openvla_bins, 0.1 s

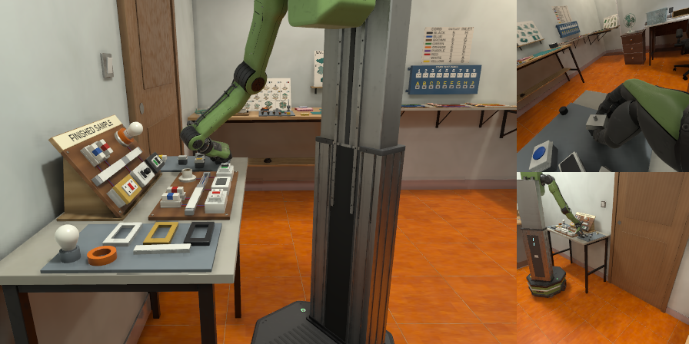R -161 -53 1485, -17 45 88, 97 -9 23, 17, tips 15 32 124, 24 64 125, 5 64 124, -11 43 55. Base. Camera 1200, -1 -96 -28

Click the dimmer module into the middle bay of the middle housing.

128 128 128 128 128 128 7 126 119 131 129 132 130 128 132 130 128 128 128 128 128 128
